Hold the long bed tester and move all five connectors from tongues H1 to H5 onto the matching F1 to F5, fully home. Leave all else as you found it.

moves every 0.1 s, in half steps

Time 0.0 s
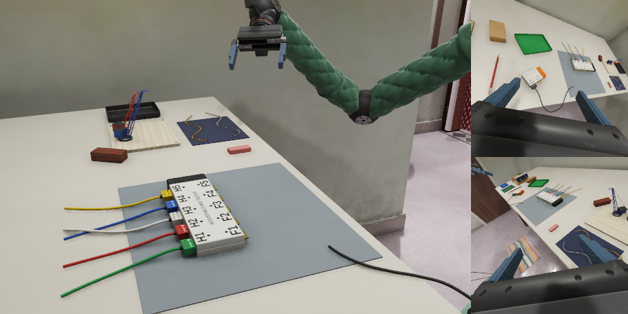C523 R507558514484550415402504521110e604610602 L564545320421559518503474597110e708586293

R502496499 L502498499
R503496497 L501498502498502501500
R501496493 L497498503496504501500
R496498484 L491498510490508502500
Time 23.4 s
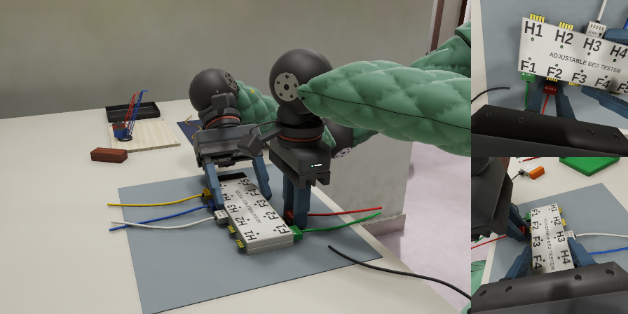C523 R498590402524564427405500469070e563607527 L517594394499600500469500595023e627545330

L497498499
hold
L500496500
hold
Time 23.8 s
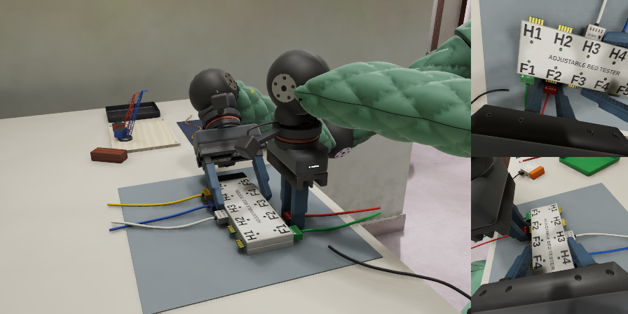C523 R498590402524564427405500469070e563607527 L516594394499600500469500595023e626545330

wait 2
L504496499500498500500
L503496497500496500500
hold
L501498497500498500500
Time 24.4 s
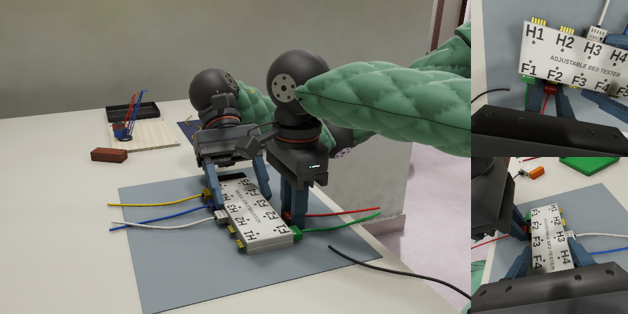C523 R498590402524564427405500469070e563607527 L516594394499600500467500595023e626544330

L499498498
L497498499
R504498500 L495496498
R504498500502498499500 L494496496
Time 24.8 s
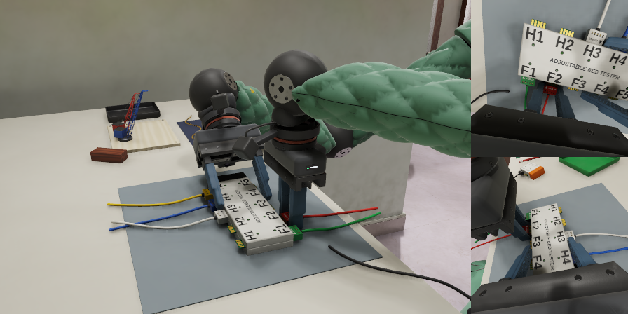C523 R498590402524564427405500469070e563607527 L516594394499600500467500594023e626544331

R507498501502496499500 L491498495
R509498501502494499500 L491498495
R512498502502492499500 L491498495
R514498503 L491498495
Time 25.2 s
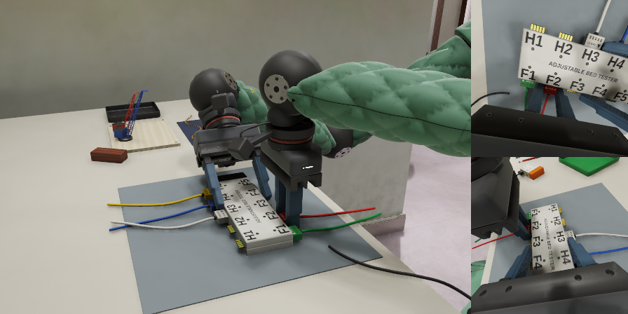C523 R498590402524564427405500469070e563607527 L514594393500600500467500594023e625544332

R512498502502492499500
hold
R509498501502494499500 L499498496
R506498500502496499500 L501498497
R504498499502498499500
R501498497502500499500
L504498499
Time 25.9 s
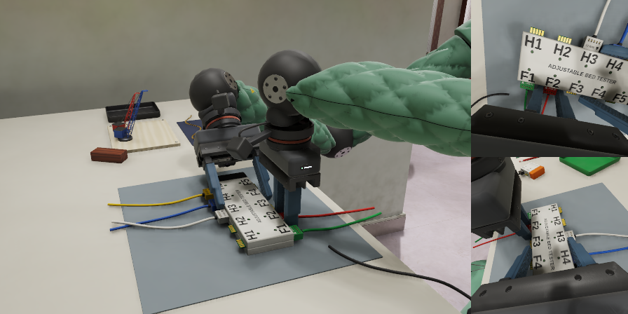C523 R498590402524564427405500469070e563607527 L514594393499600500467500594023e625544332

hold
L504498499
hold
R502498499500500500515 L504498499500500500510
L504498499500500500507
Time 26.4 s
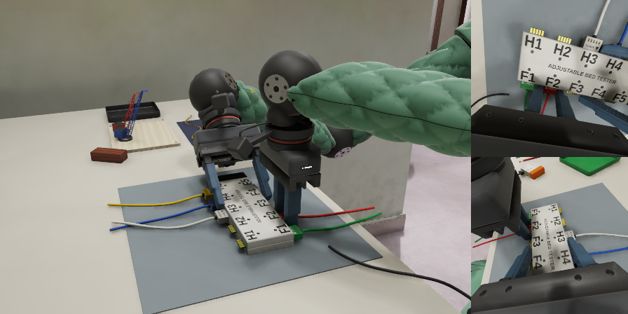C523 R498590402524564427405500468070e563607527 L514594393499600499467500594031e625544332

hold
hold
L503494501
L503484501
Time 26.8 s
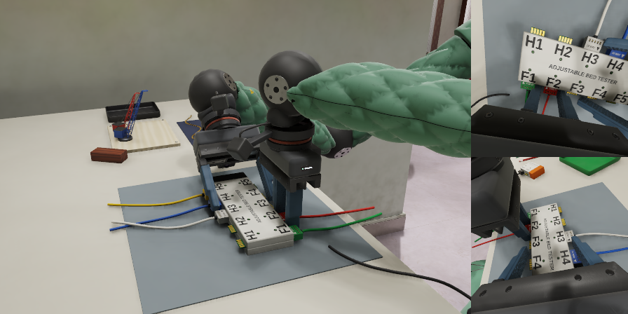C523 R498590402524564427405500468085e563607527 L514594393499600499467500594030e625544331

R504492499 L503474501
R504486499 L504462499500502500500
R502478499 L501454497500508500500
R501476502 L497458497501528502500
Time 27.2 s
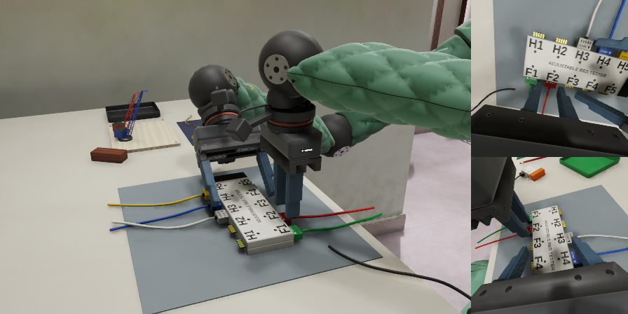C523 R498587402524564427405500468085e562606527 L513586393499600499472500596030e625541331

R501476504 L491466495501552502500
R500484511e498498490 L486482491500576500500
R497492514 L478492487500594500500
R496498517 L473496485500602500500
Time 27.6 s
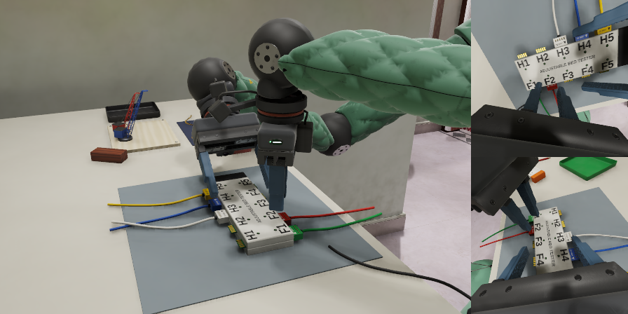C523 R498585404524564427405500468085e562605527 L509584391499600500528500596030e623537333

R495498519 L469496482500604500500
R496496521 L467496483501606502500
R497498519 L469498482501602502500
R496496517 L471496481499602503500
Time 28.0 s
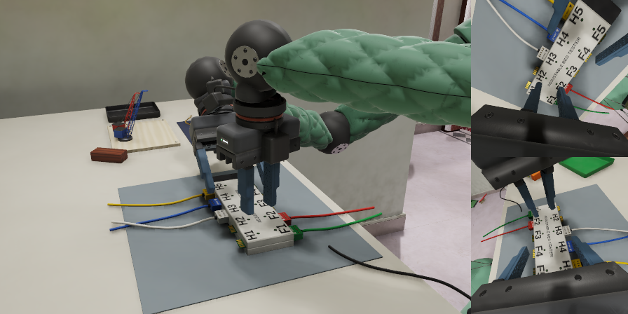C523 R496586409524564427405500468085e562605530 L502584387499600501587500550030e620535337

R498498516 L472496483498602501500
R497496514 L472496483498600501500
R499498509 L472496483501600502500
R500496506 L474496484501602502500
